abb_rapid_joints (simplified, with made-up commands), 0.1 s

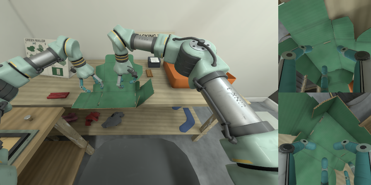R joints 107 -3 -94 64 -112 111 110, 543 82 129, 6 1 -100, -19 98 0, 47, tips 0 -32 133, 28 16 133, -27 16 133. L joints 97 46 -84 82 -117 113 13, 563 273 93, 3 -19 -98, 98 20 -1, 74, tips 0 45 146, 39 -23 147, -39 -23 146. Torso joints 194. Base. Head 0 42. Camera 110 2 456, 74 0 -67, 0 -100 0
T_ROB_R: MoveAbsJ [106.8,-3.1,-93.6,64.1,-112.4,111.0,109.8], v10, fine, tool0;
T_ROB_R: g_MoveTo 47.1;
T_ROB_R: Set_thumb [0.0,-31.8,132.6];
T_ROB_R: Set_index [27.5,16.1,132.7];
T_ROB_R: Set_middle [-26.9,15.6,132.8];
T_ROB_L: MoveAbsJ [96.7,45.5,-84.5,82.3,-116.6,113.3,12.7], v10, fine, tool0;
T_ROB_L: g_MoveTo 74.2;
T_ROB_L: Set_thumb [0.0,45.0,146.5];
T_ROB_L: Set_index [39.0,-22.8,146.6];
T_ROB_L: Set_middle [-38.9,-22.8,146.3];
Set_torso [193.9];
Set_base [0.0,0.0,0.0];
Set_head [-0.1,42.1];

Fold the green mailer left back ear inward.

T_ROB_R: MoveAbsJ [101.6,-7.0,-94.8,57.6,-112.9,110.5,116.7], v300, fine, tool0;
T_ROB_R: g_MoveTo 47.3;
T_ROB_R: Set_thumb [0.0,-31.7,132.6];
T_ROB_R: Set_index [26.7,15.9,132.8];
T_ROB_R: Set_middle [-27.1,15.7,132.9];
T_ROB_L: MoveAbsJ [94.7,47.7,-82.4,78.7,-114.3,111.4,12.1], v150, fine, tool0;
T_ROB_L: g_MoveTo 74.1;
T_ROB_L: Set_thumb [0.0,44.8,146.6];
T_ROB_L: Set_index [38.6,-22.9,146.5];
T_ROB_L: Set_middle [-39.5,-22.8,146.7];
Set_head [0.1,42.1];
